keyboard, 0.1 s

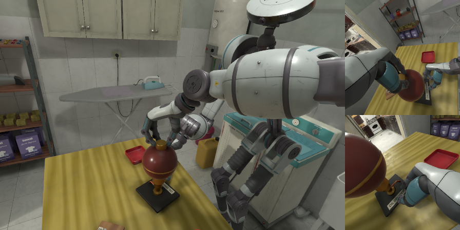R 11 604 610, 5 64 -76, -95 26 15, 12, tips 22 35 154, 23 80 155, 9 54 93. L -5 386 557, 1 100 -1, 95 -1 -32, 22, tips 25 -33 153, 31 -73 153, 5 -80 154. Camera 639, 4 45 89, 100 -9 0

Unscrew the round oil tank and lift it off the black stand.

R> z16 L> e4 x14
